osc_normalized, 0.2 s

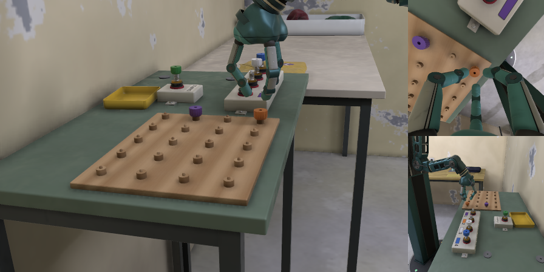R 325 30 76, 0 0 -100, -93 -36 0, 32, tips 0 -25 152, 21 12 152, -21 12 152. Base. Camera -71 785 292, 54 -77 -34, -82 -57 -4

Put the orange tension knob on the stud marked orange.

[-0.015, 0.030, -0.065, -0.012, -0.004, 0.087, 0.56, 0.000, 0.000, 0.000, 0.000, 0.000, 0.000, 0.000, 0.000, 0.000, 0.000, 0.000, 0.000]
